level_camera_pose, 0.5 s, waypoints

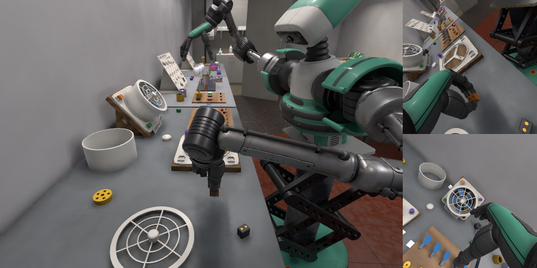R -17 80 909, 0 100 0, -99 0 -11, 96, tips 15 -12 123, 21 106 124, 4 106 125, -13 107 122, -28 104 102. L 26 329 385, 1 100 0, -8 0 -100, 11, tips 15 -34 124, 23 -60 125, 6 -60 125, -10 -41 57, -21 -41 52. Camera 1237, -1 43 90, 100 1 0
R496520477500600500401500489096t500500500i500500500m500500500r500500500l500500500 L507582346501600500492500400011t500500500i500500500m500500500r500500500l500500500

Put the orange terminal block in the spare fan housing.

L503579352500600501513501401000t501481493i499510496m500509496r500498498
